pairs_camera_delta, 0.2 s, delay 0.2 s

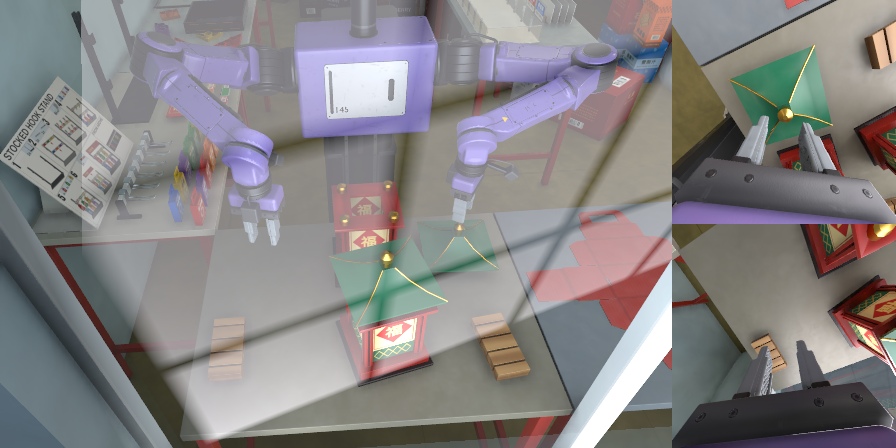R -147 23 1021, 4 72 70, 98 12 -18, 36. L 302 -33 1193, 3 72 69, -50 61 -61, 44. Base. Camera 971, -4 -72 -69

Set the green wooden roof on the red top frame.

R: position x=-1 y=+1 z=+0 rotation rx=-0.1 ry=+0.0 rz=+0.2 | L: position x=+3 y=+10 z=+12 rotation rx=+0.0 ry=-0.8 rz=-0.9 | base forward=+0 left=+0 turn_left=+0.0
